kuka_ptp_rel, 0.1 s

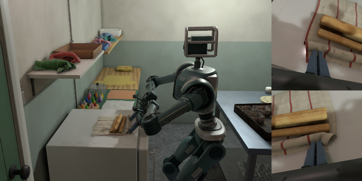R joints 66 33 -91 126 25 -88 88, 434 -64 17, 65 8 -76, 10 -99 -1, 3. L joints 69 36 -94 129 26 -96 101, 421 112 17, 64 8 -77, 13 -99 0, 3. Torso joints 367. Base. Camera 280 1583 773, 7 -95 -32, -100 -8 0

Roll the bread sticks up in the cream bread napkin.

R: GRIP(0.0)
L: GRIP(0.0)
